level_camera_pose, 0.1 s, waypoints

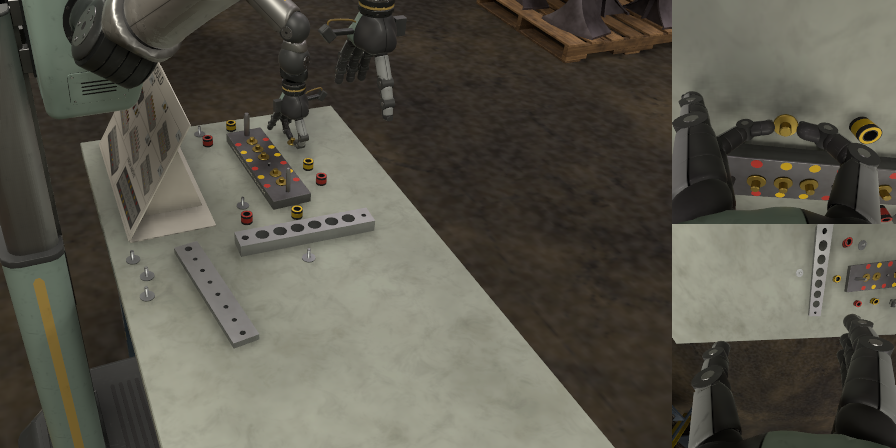R 90 591 1173, 0 100 0, -41 0 91, 126, tips 0 -75 145, 23 74 147, 0 74 147, -23 74 147. L -58 988 1654, 1 100 0, 48 0 -88, 23, tips 0 23 129, 23 -92 138, 0 -18 130, -23 -93 137. Base. Camera 1008, 3 60 80, 100 -6 0
R522648543500600500459500591126t500500500i500500500m500500500r500500500 L486747663501600500548500412023t500500500i500500500m500500500r500500500 B500500500

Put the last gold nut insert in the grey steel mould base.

L488737659501600500561500421008t500497499m500505498r500500501
